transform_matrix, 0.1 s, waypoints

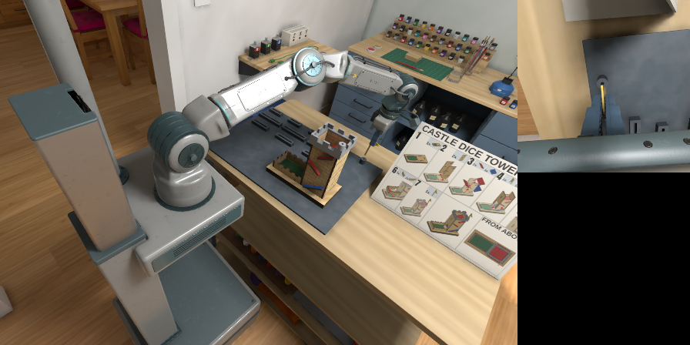R 727 -207 123, 0 4 -100, -100 -8 0, 4. Base. Camera -187 -489 754, 52 48 -71, 73 -67 9
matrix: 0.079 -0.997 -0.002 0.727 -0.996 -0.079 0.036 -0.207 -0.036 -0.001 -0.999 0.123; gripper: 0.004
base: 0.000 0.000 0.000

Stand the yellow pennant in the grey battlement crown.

matrix: -0.026 -1.000 0.002 0.705 -0.999 0.026 0.036 -0.207 -0.036 -0.001 -0.999 0.171; gripper: 0.000
base: 0.001 0.000 0.001
